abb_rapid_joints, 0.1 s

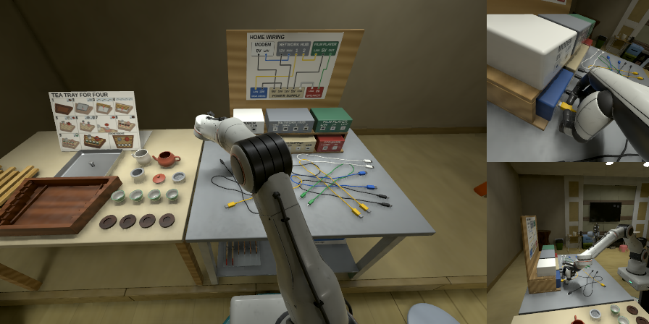R joints -24 42 73 -71 84 111, 774 135 33, 33 -2 -94, 8 -100 5, 2, tips 24 50 154, 26 82 156, 9 64 90, -14 61 80, -31 59 72. Torso joints 378. Base. Head -2 42. Camera 25 154 651, 74 -3 -67, -3 -100 0
MoveAbsJ [-24.5,42.2,72.8,-71.5,83.6,110.7], vmax, fine, tool0;
g_MoveTo 1.6;
Set_thumb [23.8,49.9,153.9];
Set_index [25.7,82.1,155.9];
Set_middle [9.5,63.6,89.7];
Set_ring [-14.4,61.1,79.5];
Set_little [-31.2,59.3,72.0];
Set_torso [377.7];
Set_base [0.0,0.0,0.0];
Set_head [-2.0,41.9];

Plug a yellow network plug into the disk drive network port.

MoveAbsJ [-24.3,42.3,72.7,-71.4,83.5,110.3], vmax, fine, tool0;
g_MoveTo 1.7;
Set_thumb [23.8,48.9,153.9];
Set_index [25.7,83.1,155.9];
Set_middle [9.5,63.6,89.6];
Set_ring [-14.7,61.5,79.3];
Set_little [-30.5,59.3,71.8];
Set_base [0.1,0.0,0.0];
